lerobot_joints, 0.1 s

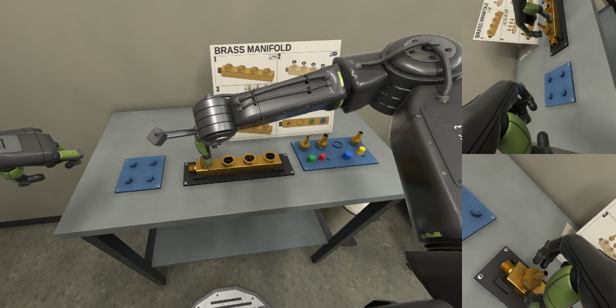R joints 106 18 -105 111 63 -73 91, 459 17 953, 0 -1 -100, 99 17 -1, 43, tips 15 18 124, 24 75 125, 7 76 125, -10 40 66, -21 39 60. L joints 48 95 -34 128 100 -57 -31, 389 326 1021, 32 19 -93, -50 86 0, 22, tips 17 -21 106, 17 -73 107, 6 -43 74, -10 -40 66, -21 -39 60. Torso joints 378. Base. Head -7 47. Camera 101 -8 1346, 67 -8 -74, -12 -99 0
{"right_j1.pos": 106.4, "right_j2.pos": 18.1, "right_j3.pos": -104.7, "right_j4.pos": 111.3, "right_j5.pos": 63.4, "right_j6.pos": -73.1, "right_j7.pos": 90.6, "right_grip.pos": 44, "right_thumb_x.pos": 15.0, "right_thumb_y.pos": 17.6, "right_thumb_z.pos": 123.8, "right_index_x.pos": 23.5, "right_index_y.pos": 74.9, "right_index_z.pos": 125.1, "right_middle_x.pos": 6.5, "right_middle_y.pos": 75.6, "right_middle_z.pos": 124.9, "right_ring_x.pos": -9.9, "right_ring_y.pos": 40.1, "right_ring_z.pos": 66.1, "right_little_x.pos": -21.3, "right_little_y.pos": 39.0, "right_little_z.pos": 59.6, "left_j1.pos": 48.2, "left_j2.pos": 95.3, "left_j3.pos": -34.1, "left_j4.pos": 128.0, "left_j5.pos": 99.8, "left_j6.pos": -57.0, "left_j7.pos": -31.4, "left_grip.pos": 23, "left_thumb_x.pos": 16.8, "left_thumb_y.pos": -21.2, "left_thumb_z.pos": 106.2, "left_index_x.pos": 16.6, "left_index_y.pos": -72.6, "left_index_z.pos": 107.4, "left_middle_x.pos": 6.4, "left_middle_y.pos": -43.2, "left_middle_z.pos": 74.4, "left_ring_x.pos": -9.7, "left_ring_y.pos": -40.1, "left_ring_z.pos": 66.0, "left_little_x.pos": -21.0, "left_little_y.pos": -39.4, "left_little_z.pos": 59.8, "t1.pos": 377.5, "forward.pos": 0.0, "left.pos": 0.0, "turn_left.pos": 0.0, "pan.pos": -7.0, "tilt.pos": 47.3}

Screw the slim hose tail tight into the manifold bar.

{"right_j1.pos": 105.5, "right_j2.pos": 25.3, "right_j3.pos": -105.1, "right_j4.pos": 111.0, "right_j5.pos": 68.1, "right_j6.pos": -55.6, "right_j7.pos": 61.6, "right_grip.pos": 44, "right_thumb_x.pos": 15.1, "right_thumb_y.pos": 17.7, "right_thumb_z.pos": 123.8, "right_index_x.pos": 23.5, "right_index_y.pos": 74.8, "right_index_z.pos": 125.1, "right_middle_x.pos": 6.7, "right_middle_y.pos": 76.3, "right_middle_z.pos": 125.3, "right_ring_x.pos": -9.9, "right_ring_y.pos": 40.2, "right_ring_z.pos": 65.7, "right_little_x.pos": -20.6, "right_little_y.pos": 39.1, "right_little_z.pos": 58.8, "left_j1.pos": 48.1, "left_j2.pos": 95.4, "left_j3.pos": -34.2, "left_j4.pos": 128.0, "left_j5.pos": 99.8, "left_j6.pos": -56.9, "left_j7.pos": -31.5, "left_grip.pos": 23, "left_thumb_x.pos": 16.7, "left_thumb_y.pos": -21.2, "left_thumb_z.pos": 106.2, "left_index_x.pos": 16.8, "left_index_y.pos": -72.8, "left_index_z.pos": 107.3, "left_middle_x.pos": 6.5, "left_middle_y.pos": -43.3, "left_middle_z.pos": 73.7, "left_ring_x.pos": -9.8, "left_ring_y.pos": -40.0, "left_ring_z.pos": 65.9, "left_little_x.pos": -20.8, "left_little_y.pos": -39.5, "left_little_z.pos": 59.9, "t1.pos": 377.9, "forward.pos": -0.1, "left.pos": -0.2, "turn_left.pos": 0.0, "pan.pos": -7.1, "tilt.pos": 47.3}
